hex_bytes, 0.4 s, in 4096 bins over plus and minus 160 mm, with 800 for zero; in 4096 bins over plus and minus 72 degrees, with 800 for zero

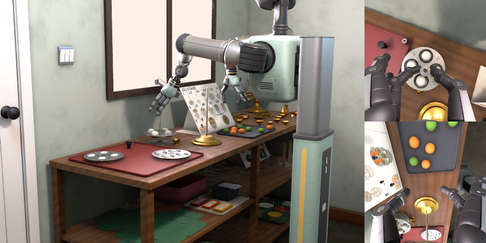R 276 332 2561, 0 100 0, 83 0 -56, 64, tips 0 -42 145, 23 99 132, 0 40 147, -23 99 132. L -115 351 2374, -47 87 17, 32 -1 95, 15, tips 0 18 144, 23 -78 145, 0 -15 146, -23 -79 145. Base. Camera 532, 0 17 98, 100 0 0

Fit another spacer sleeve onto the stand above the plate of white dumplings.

8008008008008008007BE80080080080080080080080080080080080072D7FB96A800800800FFF800800800800800800800800800800800800800800800
